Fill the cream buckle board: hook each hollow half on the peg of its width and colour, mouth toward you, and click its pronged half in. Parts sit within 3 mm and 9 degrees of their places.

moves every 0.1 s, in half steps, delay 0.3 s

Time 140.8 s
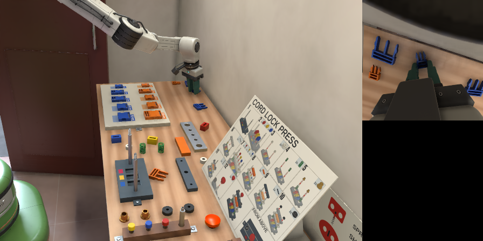C529 R524674638514598514568500427025e456592574

hold
R500474500
R496448501
R480440502e508484463
R456450507
R421466511
R392480517
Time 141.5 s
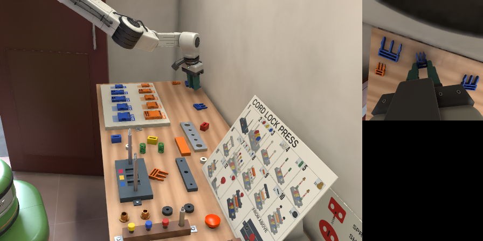C529 R522666638515598514568500427025e456590569

R376490520e466536460
R374492521e465534470
R372494521e465536479
R369494522e464536487
R371492523e466536494
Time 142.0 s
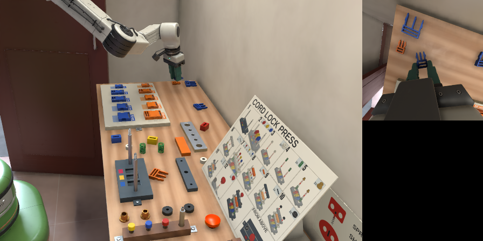C529 R496660642515598514568500427025e449597558

R371492523e466536500
R372494521e467536506
R372492521e469534513
R378492521e471532518
R387492519
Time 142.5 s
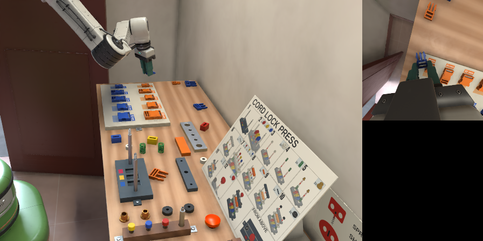C529 R462658648515598514568500427025e440606556

R414494513
R441496509
R471498506
R487500502
hold
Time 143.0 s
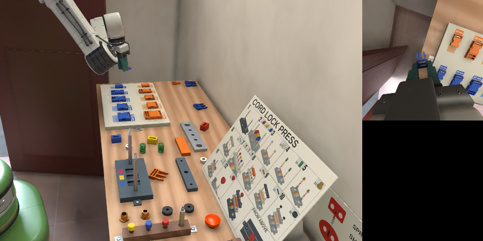C529 R436656653515598514568500427025e434613561

R500500500
hold
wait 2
B502497500
B506488500
B512475500
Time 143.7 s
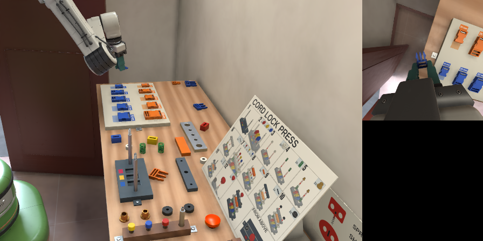C529 R435656653514598513568500427025e433614562

B518463500
B522455500
B524450500
B525449500
B524452499
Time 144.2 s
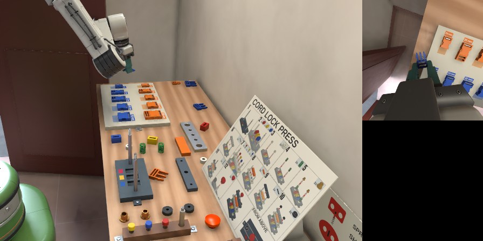C529 R449657643514598513568500427025e447614552

B521459499
B516468500
B510479500
hold
hold
